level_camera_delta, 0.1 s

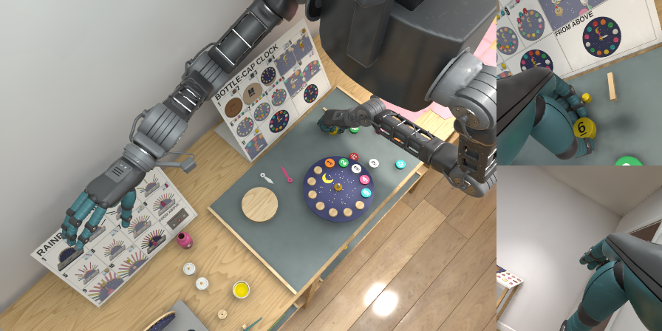R -329 790 233, -40 67 -62, -44 -74 -52, 96, tips 15 -12 123, 21 106 124, 4 106 125, -13 107 122. L 187 1413 769, 0 100 0, 92 0 -39, 28, tips 15 -23 124, 23 -66 125, 6 -66 125, -10 -40 66. Base. Camera 1439, -7 91 41, 100 8 0

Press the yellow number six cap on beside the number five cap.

R500500500t500500500i500500500r500500500 L500500500500500500481t502476493i499510497m500511496r500500497
